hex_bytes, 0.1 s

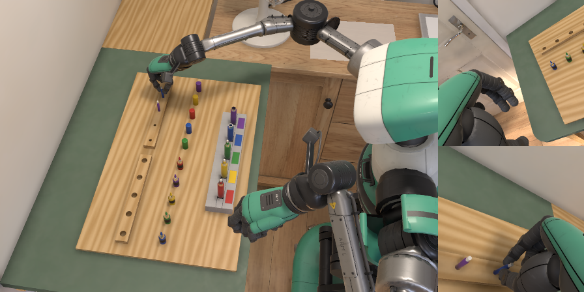R -173 1065 1016, -3 100 2, -88 -3 48, 0, tips 15 37 124, 16 55 125, 7 43 72, -10 40 64, -21 39 58. L 75 841 443, 1 100 1, 100 -1 -1, 42, tips 15 -18 124, 23 -75 125, 6 -75 125, -10 -40 66, -21 -39 59. Base. Camera 1121, 0 80 60, 100 0 0

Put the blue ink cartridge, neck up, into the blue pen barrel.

8018067DA800800800FED8008008008008008008008007F18008007F0800800800800800800800800800908800800800800800800800800800800800800800800800800800800
